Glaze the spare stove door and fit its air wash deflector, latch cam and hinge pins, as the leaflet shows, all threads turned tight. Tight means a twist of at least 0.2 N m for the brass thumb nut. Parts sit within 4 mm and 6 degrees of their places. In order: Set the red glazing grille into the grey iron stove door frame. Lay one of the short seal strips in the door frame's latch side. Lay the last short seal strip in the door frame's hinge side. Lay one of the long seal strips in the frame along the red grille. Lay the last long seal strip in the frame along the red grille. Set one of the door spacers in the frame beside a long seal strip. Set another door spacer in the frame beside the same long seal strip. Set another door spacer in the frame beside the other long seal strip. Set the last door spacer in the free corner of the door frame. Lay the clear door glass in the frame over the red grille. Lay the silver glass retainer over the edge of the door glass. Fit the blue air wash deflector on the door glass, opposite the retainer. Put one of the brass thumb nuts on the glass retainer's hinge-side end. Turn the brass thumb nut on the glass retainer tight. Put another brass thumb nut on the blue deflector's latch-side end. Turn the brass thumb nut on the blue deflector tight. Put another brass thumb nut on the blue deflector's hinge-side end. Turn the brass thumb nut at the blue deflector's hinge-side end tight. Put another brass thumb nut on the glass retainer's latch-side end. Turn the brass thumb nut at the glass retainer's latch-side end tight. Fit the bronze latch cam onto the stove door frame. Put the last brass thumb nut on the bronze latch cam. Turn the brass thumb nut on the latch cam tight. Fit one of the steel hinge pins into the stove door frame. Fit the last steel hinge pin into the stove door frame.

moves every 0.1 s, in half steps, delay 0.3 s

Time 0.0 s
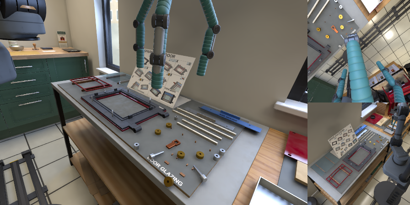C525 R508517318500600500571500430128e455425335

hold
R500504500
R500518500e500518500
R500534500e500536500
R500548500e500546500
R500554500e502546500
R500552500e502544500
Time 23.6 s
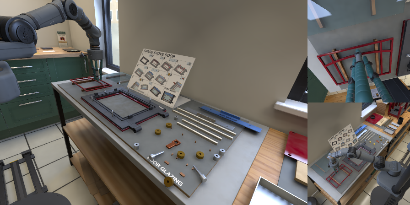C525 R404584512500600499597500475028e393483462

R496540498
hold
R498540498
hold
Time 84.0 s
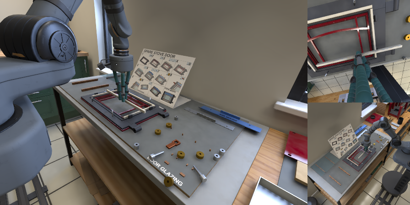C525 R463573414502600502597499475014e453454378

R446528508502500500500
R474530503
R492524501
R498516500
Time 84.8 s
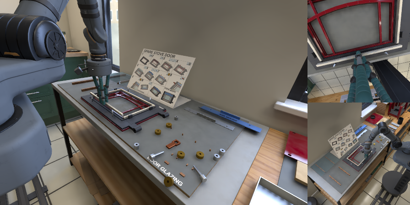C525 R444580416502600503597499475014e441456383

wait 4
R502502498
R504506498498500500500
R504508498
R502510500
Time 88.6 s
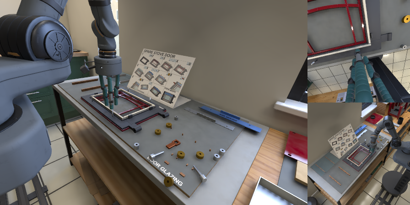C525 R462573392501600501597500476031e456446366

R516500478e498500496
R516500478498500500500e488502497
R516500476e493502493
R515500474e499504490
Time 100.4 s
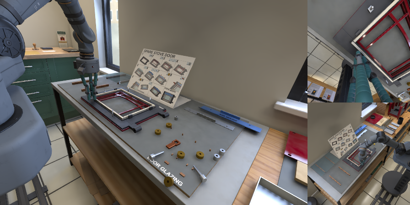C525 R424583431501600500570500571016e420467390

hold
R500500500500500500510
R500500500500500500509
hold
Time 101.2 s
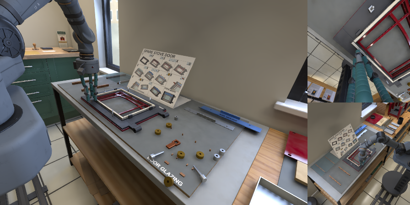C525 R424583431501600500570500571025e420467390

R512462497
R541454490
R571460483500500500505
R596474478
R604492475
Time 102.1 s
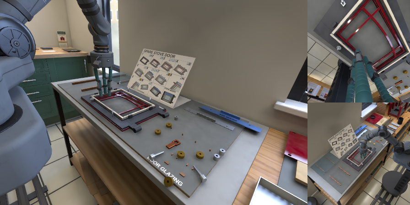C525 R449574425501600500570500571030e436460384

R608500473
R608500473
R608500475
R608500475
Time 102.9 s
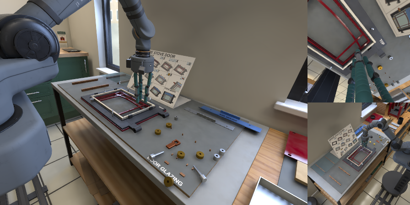C525 R496573414500600500570500571030e468463378

R608502475
R604504475
R588512479
R567524485
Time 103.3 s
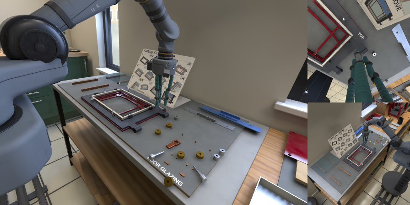C525 R519574409500600500570500571030e484468375

R537528492
R514524497
R502516500
R500512500
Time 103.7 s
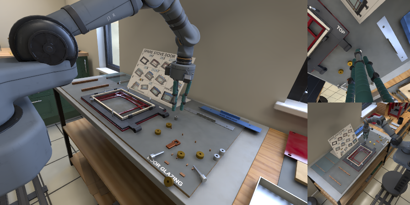C525 R534578405500600500570501571030e495476372

hold
hold
hold
hold
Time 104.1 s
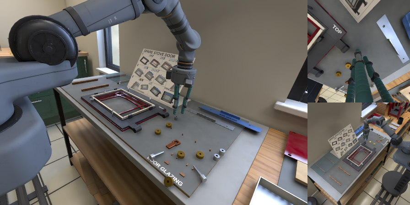C525 R534581406500600500570500571030e496477373

hold
R498514500
R496530500
R496536500
R498532500
R500518500
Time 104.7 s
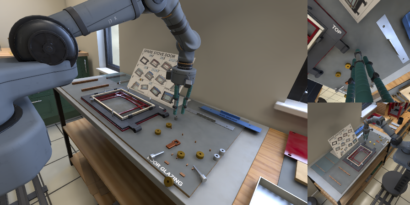C525 R534582406500600500570500571030e496478373

hold
hold
R500500500500500500470
hold
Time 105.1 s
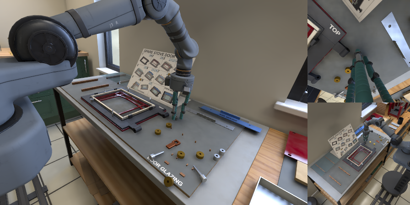C525 R534588406500600500570500571030e497481374

R500500500
hold
hold
hold
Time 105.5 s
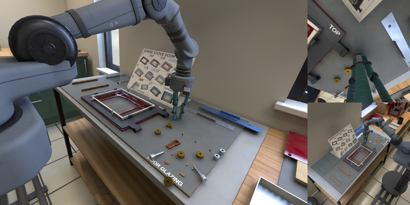C525 R534588406500600500570500571017e497481374

hold
hold
hold
hold
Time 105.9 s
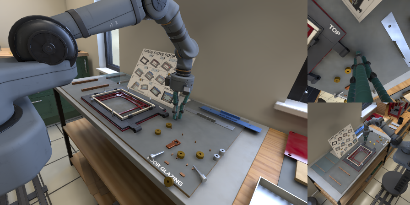C525 R534588406500600500570500571016e497481374

R500480500500510500500
R498460500500524500500
R490438499500542500500
R479428496500556502500
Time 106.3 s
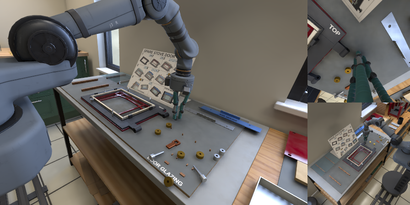C525 R534586406501600500572500569016e496480374

R459438492500564502500e453458491
R437456490500566502500
R412476489498566500500
R398492486498568500500
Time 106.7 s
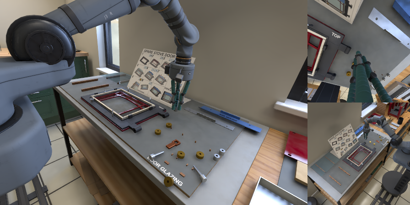C525 R529573405500600501593499537016e489471371

R394500485498568502500
R394500485498568502500
R400500486498566502500
R404500486498568502500
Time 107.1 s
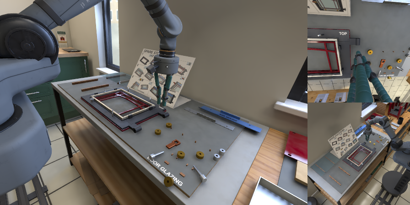C525 R509570402501600501599500487016e473462370

R408500487498564502500
R410500487498560502500
R408500487498562500500
R410500487500566500500
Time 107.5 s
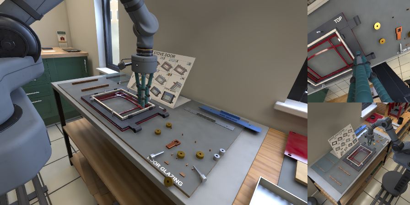C525 R488570399500600501581500442016e457456368

R416502489500566500500
R433502491500560502500
R455506493498540502500
R474510497498520500500
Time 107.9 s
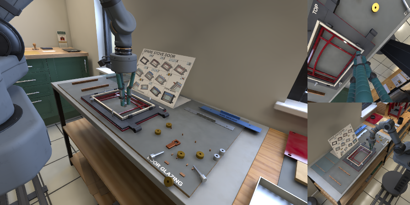C525 R469570396501600501546500411016e443453365

R488510497498508500500
R496508498
R500504500
hold
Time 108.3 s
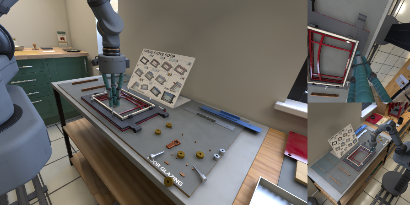C525 R462572395501600500527499404016e439453365

hold
hold
hold
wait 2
R498502500
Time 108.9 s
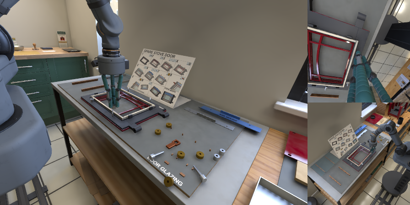C525 R462572395500600500527500404016e439453366

R494504503
R492504505
R493504507
R492506505
R492506505500500502500
R494508505
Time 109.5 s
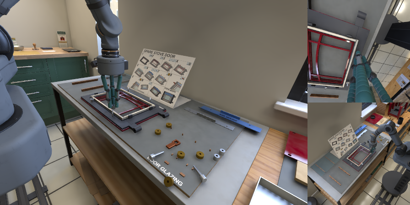C525 R461573395500600500527499404016e439454366

R496508502
R498510502
R498510500
R500510500
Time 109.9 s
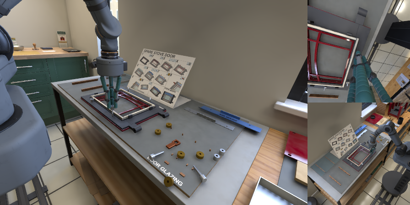C525 R460575396500600499527500404016e439455368

R500510500
R500510500
R500510500
R500510500
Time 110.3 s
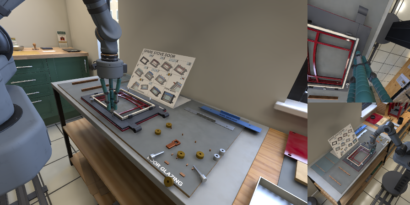C525 R460577396499600499527500404016e440456369

R500510500
R500510500
R500512500
R500500500
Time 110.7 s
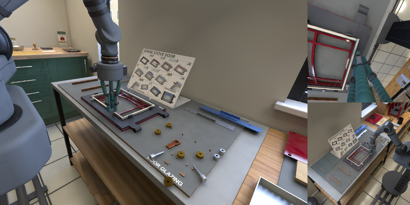C525 R460579396500600499527500404016e441457370

hold
hold
hold
hold
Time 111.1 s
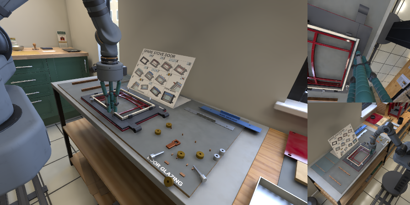C525 R460579396500600500527500404016e440457370

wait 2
R500502500
R500504502
R500504502
R498502502
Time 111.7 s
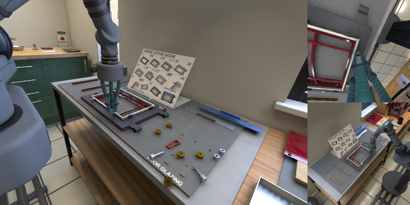C525 R460579396500600500527500404016e441457370

R498502500
R498504500
R498504498
R498504498
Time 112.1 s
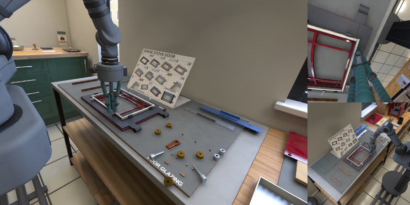C525 R460580396500600499527499404016e441458370

hold
R500504498
hold
R500502500
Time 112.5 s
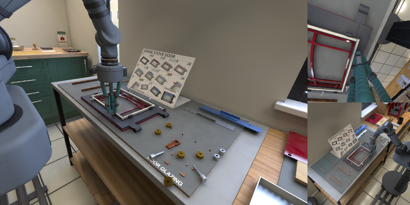C525 R460581396500600500527500404016e441458370

R500500502
R500502502
R500504502
R498504502
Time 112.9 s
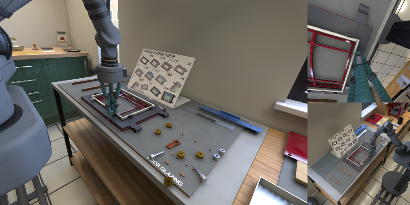C525 R460581396500600500527500404016e441458371

hold
hold
hold
R498504500
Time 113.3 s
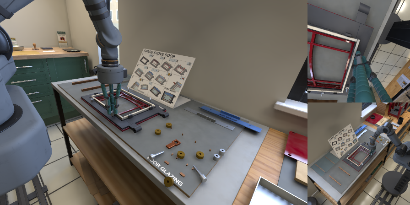C525 R460582396500600499527500404016e441459371

R498506500
R500508500
R500508500
hold
hold
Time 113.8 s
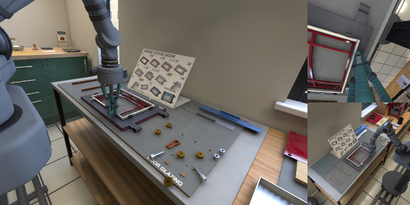C525 R460582396500600499527500404016e442459371

R500500500500500500510
R500500500500500500509
hold
hold
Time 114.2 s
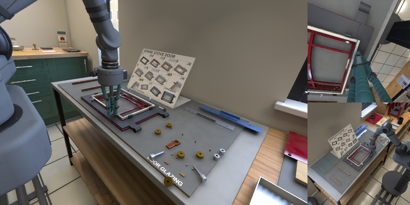C525 R460583396500600500527500404016e442460372

hold
hold
R502482500500498500500
R510462495500496500500
R536452480500494500500
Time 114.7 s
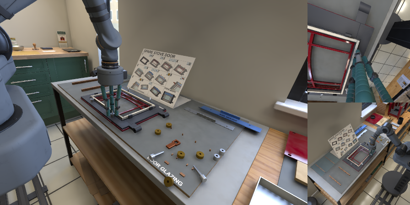C525 R460583396500600500527500404025e442460372

R563456465500492500505
R586474455500492500500
R595492450500492500500
R599500448500494500500
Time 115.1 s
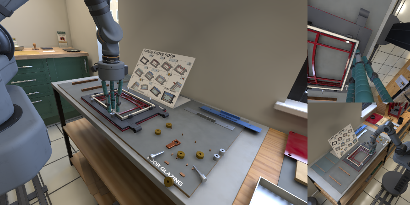C525 R465575394500600500531500405025e444454366

R599502448500494500500
R599500448500492500500
R597500448500492500500
R599500448498490498500
